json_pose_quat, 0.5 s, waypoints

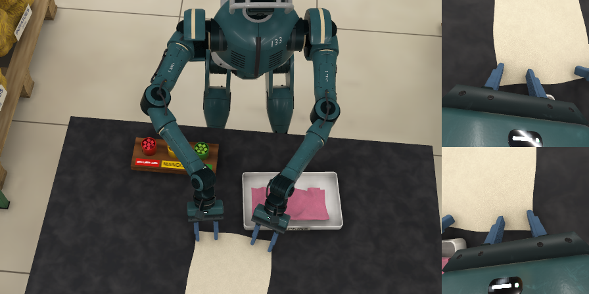R 708 -177 17, 56 3 -83, 6 -100 0, 48. L 738 -1 17, 60 -28 -75, -42 -91 0, 47. Base. Camera 1416 -161 1812, -50 2 -87, 2 100 1
{"right": {"position": [0.708, -0.177, 0.017], "rotation": [0.009, -0.956, -0.030, -0.291], "gripper": 0.048}, "left": {"position": [0.738, -0.001, 0.017], "rotation": [0.075, 0.914, -0.201, 0.345], "gripper": 0.047}, "base": [0.000, 0.000, 0.000]}

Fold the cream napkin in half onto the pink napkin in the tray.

{"right": {"position": [0.711, -0.161, 0.012], "rotation": [0.010, -0.957, -0.031, -0.289], "gripper": 0.024}, "left": {"position": [0.735, -0.017, 0.011], "rotation": [0.077, 0.915, -0.201, 0.340], "gripper": 0.023}}
